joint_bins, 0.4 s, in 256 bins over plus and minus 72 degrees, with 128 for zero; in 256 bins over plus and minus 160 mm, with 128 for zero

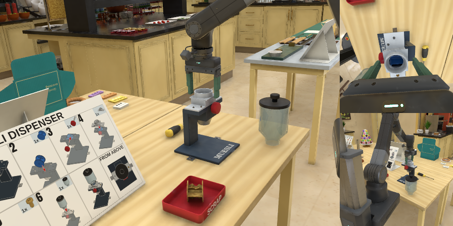R joints -3 40 82 0 58 -72, 584 -41 973, 0 0 -100, 97 -26 0, 90. Torso joints 489. Base. Camera 281 1008 1325, 35 -86 -36, -93 -36 -6

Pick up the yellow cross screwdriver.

127 129 115 121 142 132 209 128 128 128 128
